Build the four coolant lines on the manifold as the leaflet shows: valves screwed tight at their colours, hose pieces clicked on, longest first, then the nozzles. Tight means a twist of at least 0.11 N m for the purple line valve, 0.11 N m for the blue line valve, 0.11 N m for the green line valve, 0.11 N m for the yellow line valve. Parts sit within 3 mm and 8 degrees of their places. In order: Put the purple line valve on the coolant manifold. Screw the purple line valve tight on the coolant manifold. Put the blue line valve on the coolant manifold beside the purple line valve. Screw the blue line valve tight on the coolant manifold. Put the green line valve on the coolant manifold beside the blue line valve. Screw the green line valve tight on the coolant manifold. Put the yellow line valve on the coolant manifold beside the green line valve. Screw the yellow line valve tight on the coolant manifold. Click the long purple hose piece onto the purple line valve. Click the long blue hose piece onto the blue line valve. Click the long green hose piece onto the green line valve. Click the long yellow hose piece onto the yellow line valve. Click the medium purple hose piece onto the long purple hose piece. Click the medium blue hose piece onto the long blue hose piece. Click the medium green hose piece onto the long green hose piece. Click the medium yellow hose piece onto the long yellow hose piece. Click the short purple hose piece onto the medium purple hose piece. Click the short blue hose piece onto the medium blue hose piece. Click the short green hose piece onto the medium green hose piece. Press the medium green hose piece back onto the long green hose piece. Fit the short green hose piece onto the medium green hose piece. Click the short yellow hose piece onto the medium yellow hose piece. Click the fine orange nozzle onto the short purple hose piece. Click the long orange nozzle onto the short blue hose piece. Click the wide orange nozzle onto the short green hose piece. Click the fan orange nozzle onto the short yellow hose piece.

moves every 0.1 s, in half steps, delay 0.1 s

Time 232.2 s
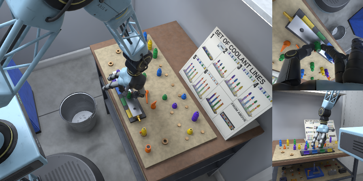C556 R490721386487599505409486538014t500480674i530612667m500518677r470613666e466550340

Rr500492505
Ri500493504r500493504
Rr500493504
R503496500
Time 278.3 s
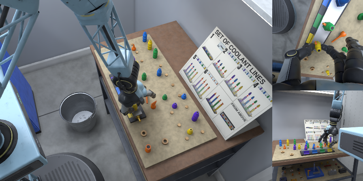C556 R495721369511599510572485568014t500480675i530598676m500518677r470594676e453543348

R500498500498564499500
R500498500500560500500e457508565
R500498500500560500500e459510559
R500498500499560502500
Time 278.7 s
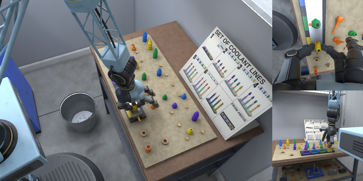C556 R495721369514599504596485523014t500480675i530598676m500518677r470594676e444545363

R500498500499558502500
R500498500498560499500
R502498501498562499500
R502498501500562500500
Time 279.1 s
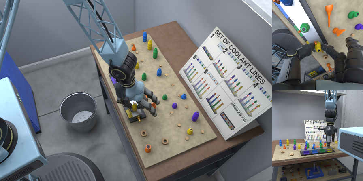C556 R495721369514599497596486478014t500480675i530598676m500518677r470594676e434549378

R502498501500566500500
R502498501499572502500
R502498501499574502500e450556575
R502498501500576500500
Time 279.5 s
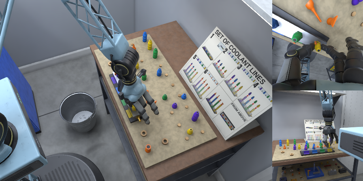C556 R495721369510599491573486433014t500480675i530598676m500518677r470594676e423558393

R503498500500578500500
R503498500499578502500e474554548
R503498500499568502500
R503498500500552500500
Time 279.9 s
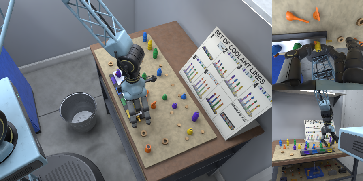C556 R496722369503599486523486404014t500480675i530598676m500518677r470594676e416570406

R501498498500528500500
hold
hold
R501496498500500500500t500520492m500470486
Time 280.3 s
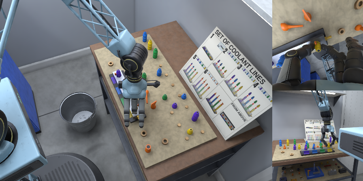C556 R496722369500599486498486401014t500480675i530598676m500518677r470594676e415574409

Rt500506498m500491497
R501494498t500499500m500500501
R501492498500496500500m500501500
R500484500500484500500t500500499
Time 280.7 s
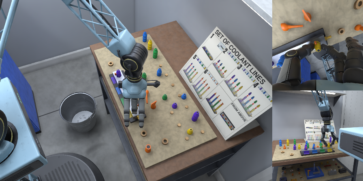C556 R496721369500599486498486401017t500478676i530598676m500519678r470594676e415574409

R497478500500466500500t500500499m500500499e488474486
R497478500500442500500t500498499i500502499m500503499r500502499
R496482502500422500500t500494500i500511494m500506500r500513494
R498488503498414499500i500516490m500506500r500517491
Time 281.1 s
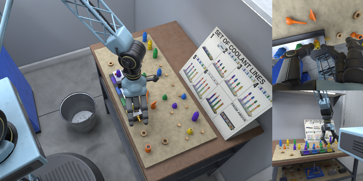C556 R496717370504599486523486404020t500477675i530598676m500520678r470594676e414568405

R498494503498416499500i500519487r500520488
R496498502500420500500i500514490r500517488
R498498499500420500500i500511491r500512491
R499498494501422498500t500499500i500506495r500508494
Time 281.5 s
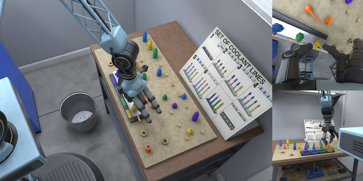C556 R495716371511599490576485437031t500472675i530618663m500526678r470616664e419555392

R500498497501424498500i500504496
R500498497500430500500
R500498497500434500500
R500498497502436501500
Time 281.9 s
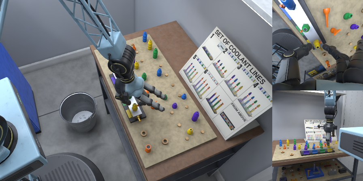C556 R495716370515599498598485489032t500471676i530624658m500526678r470625657e430545375

R501498496502438501500
R501500496502438501500
R500500497500436500500r500500499
R502498497500434500500e539492440
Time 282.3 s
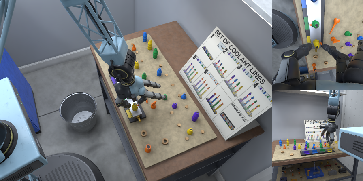C556 R495716370514599505592486537032t500471676i530624657m500526678r470624657e440540359

R502498497502430501500r500502498
R502500497502428501500r500503497
R504500495502420501500r500503497e537502443
R502500497502410501500r500505496
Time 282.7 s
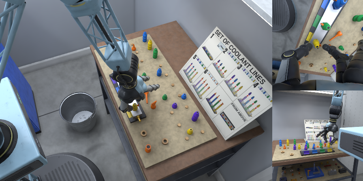C556 R496715370509599511560486579032t500471676i530624657m500526678r470621660e448539346

R502500497500404500500r500503497
R504500498500398500500r500505496
R503502500500396503500r500504496
R503506500500396503500
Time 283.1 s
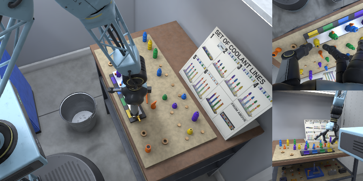C556 R496715370500599514491486599032t500471676i530624657m500526678r470621660e456541336

R503512500500398500500
R504522501500402500500r500504496e539528491
R503524502500426500500
R502524501500460500500
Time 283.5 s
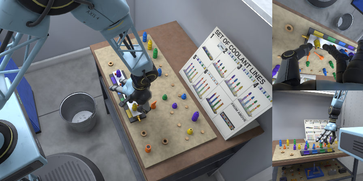C556 R496718370489599509424486564032t500471676i530624657m500526678r470622660e464545330

R498514499500484500500
R498506499
hold
hold
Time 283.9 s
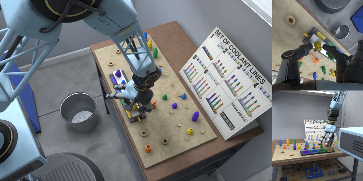C556 R496721370488599507413486548032t500471676i530624657m500526678r470622660e468548331

Rr500503497
Rt500503500m500497500
Rt500507500m500494500
Rt500510500m500491500
Rt500511500m500490500
Rt500505498i500498502m500490496r500502498
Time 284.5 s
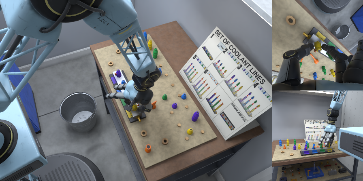C556 R496721370488599507413486548019t500478676i530624657m500521678r470621660e467548331

Rt500512494i500495504m500476489r500499501
Rt500522488i500493506m500462478r500496503
Rt500524488i500492506m500461478r500493505
R501498498500514500500t500526488i500492506m500459478r500492506
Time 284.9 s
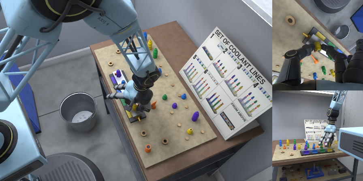C556 R496722370488599507413486548015t500480675i530620660m500519677r470619662e468549331

R501498498500538500500t500525488i500492506r500492505
R500498497500566500500i500492505r500492505
R500498497500590500500i500492505r500492505
R497498498500604500500i500492505r500492505
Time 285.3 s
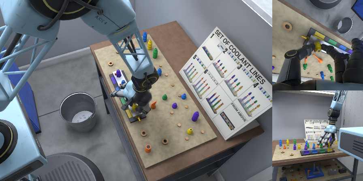C556 R496722370491599511437486576014t500481674i530609668m500519677r470607670e465547332

R497498498500610500500i500492505r500493504e470484527
R497498498500610500500i500492504
R497498498500608500500i500492504
R498498499500604500500i500494503r500498501
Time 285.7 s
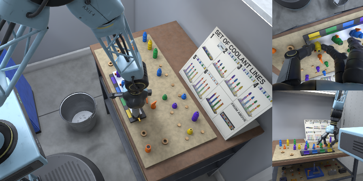C556 R496722369500599514503486599014t500481674i530601673m500519677r470600674e461545337

R498498499500598500500
R498498499500590500500
R498496499500578500500
R498496499498570499500e454500573
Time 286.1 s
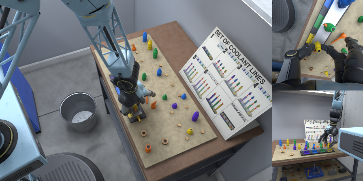C556 R495722370510599511570485570014t500481674i530595676m500519677r470599675e454543347

R500498500498566499500
R500498500500562500500
R500496500500560500500e454510563
R498496499499560502500e455512561
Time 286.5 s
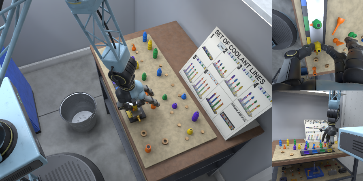C556 R495722370514599504595485526014t500481674i530595676m500519677r470598675e446544361

R498498499497560500500
R498498499498560499500
R500498500500560500500
R500498500499562502500
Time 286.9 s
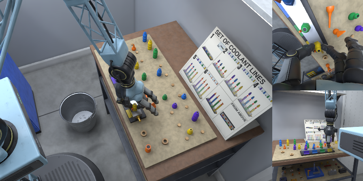C556 R495722370514599497596485475014t500481675i530595676m500518677r470598675e434550379

R499498502499570502500
R499498502500570500500
R499498502500560500500e455542561
R500498500498544499500
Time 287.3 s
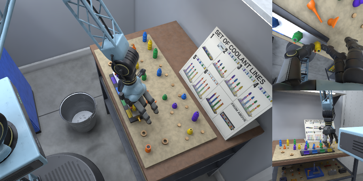C556 R496722370511599491575486436014t500480675i530595676m500518677r470598675e426556391

R497498498498522499500
hold
hold
hold
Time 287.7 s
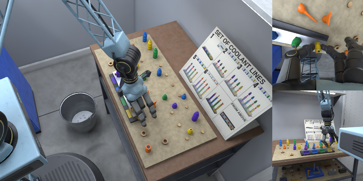C556 R496722370510599489562485423014t500481674i530595676m500518678r470598675e421560397

R495500496t500516494m500474488r500499500
Rt500503499m500495498r500499500
R495500496499502502500t500499500m500500501r500501500
R495498496m500500499r500501500
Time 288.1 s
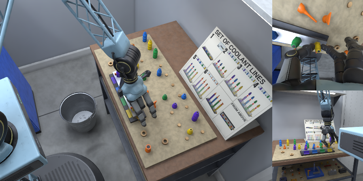C556 R496722370510599489562485423015t500480675i530595676m500519678r470597675e421560397

R497486498t500499500m500500499
R498472499m500500499
R503448500t500497500m500503500
R517430497500498500500t500494500i500514493m500506500r500512493
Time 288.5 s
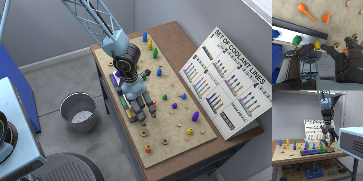C556 R496718370509599488561485422019t500478675i530595676m500521678r470599675e419559396

R546422494502496501500i500517491r500515491e487476481
R579426491502494504500i500520487m500503500r500515490e517490483
R606450488502494504500t500498501i500515490r500512491e554508488
R622474486502492504500i500513490r500511491e584524490
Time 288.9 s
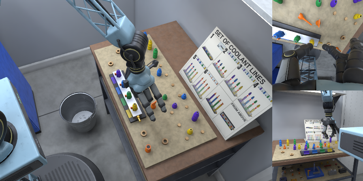C556 R505702369509599490563487424030t500473675i530611668m500526678r470612667e416554392

R628498485503490502500r500509493e599538491
R628512485503490502500i500504496e606548488
R625522485503492502500i500502498r500503498e605554485
R619530486504492501500e603558481
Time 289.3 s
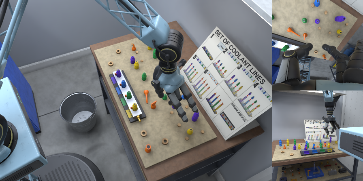C556 R535701365506600492569490428031t500472676i530623658m500526678r470624657e442565389

R608536488504494501500e594558480
R593536489504494501500r500501499e581556480
R573534492506494499500r500502498
R555532493504496498500
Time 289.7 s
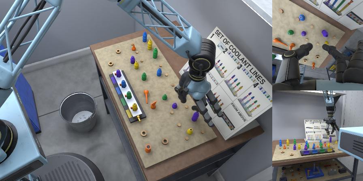C556 R555708363504600494572493431031t500472676i530624657m500526678r470623659e457575386

R535526496
R517522500r500503497
R507510500
hold
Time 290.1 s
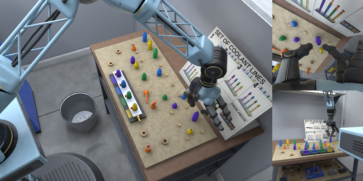C556 R564714362504600495573494432031t500472676i530624657m500526678r470623659e465582384

R500500500
hold
R500502500
R499506494
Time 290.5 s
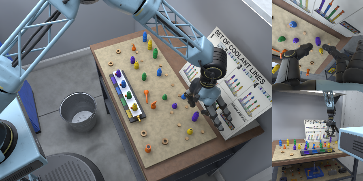C556 R564714362504600496573494432031t500472676i530624657m500526678r470622659e465582384

R500516490
R500530490
R500540493
R501534496500502500500
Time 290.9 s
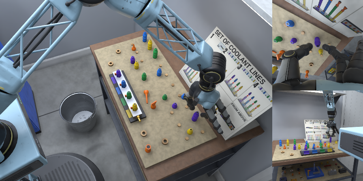C556 R564720360504600496573494432031t500472676i530624657m500526678r470622659e468584383

R501522498
R500512500
hold
hold
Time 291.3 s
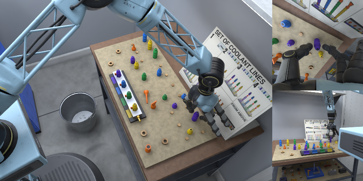C556 R564723359504600496572494431031t500472676i530624657m500526678r470622659e469586383

hold
Rt500504500m500497501r500502498
Rt500507500m500494501
Rt500510500m500491500
Rt500505500m500494500
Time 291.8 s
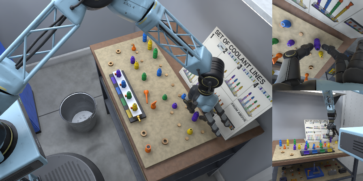C556 R564723359504600496572494431023t500476676i530624657m500522679r470622660e469586383

Rt500501500m500497499
Rt500510495i500497503m500481492r500501499
Rt500521490i500493506m500466483r500498502
Rt500529486i500493506m500457476r500494505
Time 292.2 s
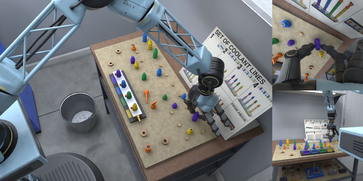C556 R564723359504600496572494431018t500478676i530623658m500519678r470621661e469586383

R500492500i500492506m500458476r500492506
R500482500i500492506r500492506e493494502
R492466504500498500500i500492506r500494505e484482505
R482452511500496500500i500492505r500493504e471466506
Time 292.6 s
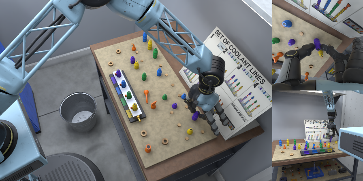C556 R564721360504600496573494431016t500480675i530613666m500519678r470612667e468585383

R463440523500494500500i500492505r500496503e454452508
R439438539500492500500i500492505e435442514
R419444552499488502500i500492504e421438519
R410452558499486502500e416440520
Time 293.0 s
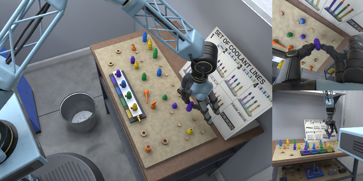C556 R554708366505600497576494435016t500480675i530604672m500519678r470607671e458575385

R408460561499486502500e414444519
R404464563499486502500i500495502e412448515
R401468564499486502500e413454510
R401474564499484502500e414458509
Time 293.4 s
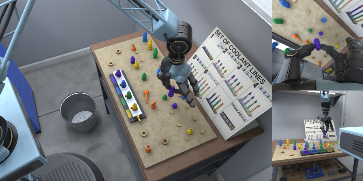C556 R534699380506600497583493444016t500480675i530597675m500519678r470607671e439562389

R403476565500484503500e416462506
R401480566500486503500
R400482565499486502500
R400484565499484502500
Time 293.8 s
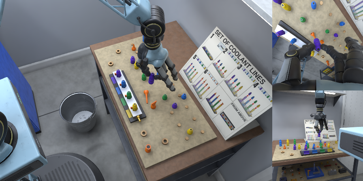C556 R512694394506600497588494454016t500480675i530595676m500519678r470608671e420553390

R401486564499484502500e422476497
R404490563499484502500e425482497
R409492560500486503500e434484496
R420496551500488503500
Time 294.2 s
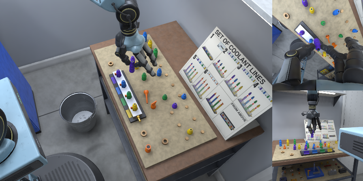C556 R491692409506600498593494465016t500480675i530595676m500519678r470608671e403547389

R435500541500490500500
R447502535500492500500
R461504526500494503500
R477508515
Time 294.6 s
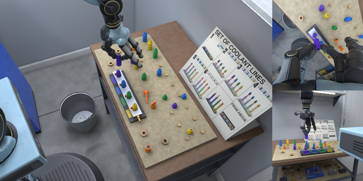C556 R477691418506600498596494471016t500480675i530595676m500519678r470608671e392545388

R488508509
R495504504
hold
hold
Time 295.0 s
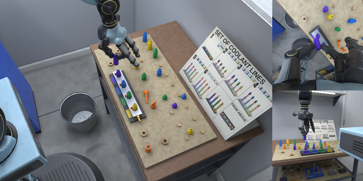C556 R475693419505600498596495472016t500480675i530595676m500519678r470608671e391546389

hold
R501506496501500496500
R503516492499500492500
R503530492499500492500
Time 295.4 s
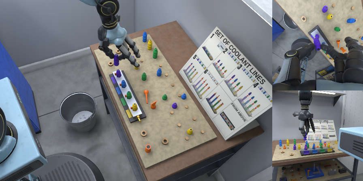C556 R475694419507600498596493472016t500480675i530595676m500519678r470608671e391546389

R505542494499500492500
R505542494
R500534497
R500524500
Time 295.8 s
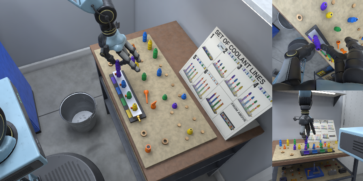C556 R476702418511599497595488472016t500480675i530595676m500519678r470608671e391549393

R500520500e501512513
R500518500e501512513
R501516498e504508508
R501520498e508508509
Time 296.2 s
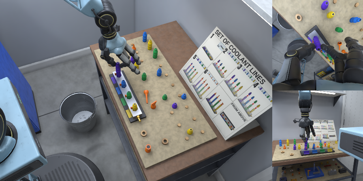C556 R476706418512599497595488472016t500480675i530595676m500519678r470608671e392552395

R501524498e510510510
R500524500e508510509
Re507510508
R501514498
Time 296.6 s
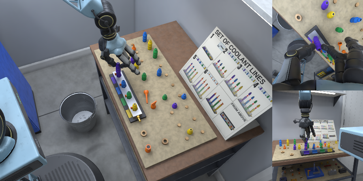C556 R476706418512599498595488472015t500482674i530595676m500521677r470608671e393552396

R501504498
R501498498
R501494498
R500494500
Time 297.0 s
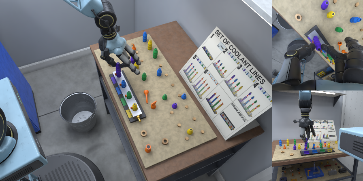C556 R476706418512599497595488472015t500481674i530595676m500520678r470608671e392552395

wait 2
R501496498t500521491m500467484
Rt500507497m500488496
Rt500499500m500501500
R501494498
